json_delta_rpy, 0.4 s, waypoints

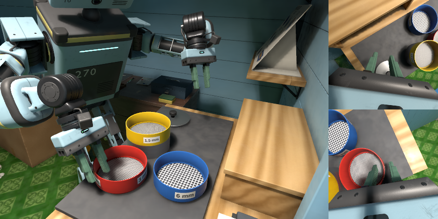R 635 -252 73, 44 10 -89, 22 -98 0, 32. L 588 167 186, 39 -13 -91, -33 -94 0, 32. Camera 1018 -389 437, -67 59 -45, 66 75 3

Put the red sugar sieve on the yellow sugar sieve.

{"right": {"position": {"x": 1.9, "y": -0.2, "z": -20.3}, "rotation": {"roll": 0.0, "pitch": -0.1, "yaw": 0.1}}, "left": {"position": {"x": -0.1, "y": 0.0, "z": 0.1}}}
